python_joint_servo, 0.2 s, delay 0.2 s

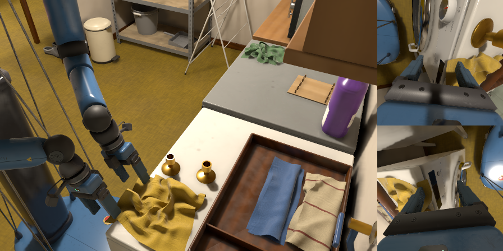R joints -39 -19 105 -18 -66 -46, 357 -68 842, 44 0 -90, -90 0 -44, 81. L joints -38 -17 104 -17 -67 -48, 366 65 845, 43 0 -90, 90 0 43, 80. Torso joints 795. Base. Camera 790 -402 1610, -34 66 -67, 89 46 0
right.servo_j([-0.685, -0.328, 1.824, -0.306, -1.151, -0.808])
right.gripper.move(0.081)
left.servo_j([-0.667, -0.299, 1.814, -0.292, -1.174, -0.836])
left.gripper.move(0.080)
torso.move(0.795)
base.move(0.000, 0.000, 0.000)

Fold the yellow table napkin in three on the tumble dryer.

right.servo_j([-0.685, -0.331, 1.838, -0.304, -1.168, -0.814])
right.gripper.move(0.080)
left.servo_j([-0.675, -0.304, 1.828, -0.302, -1.183, -0.829])
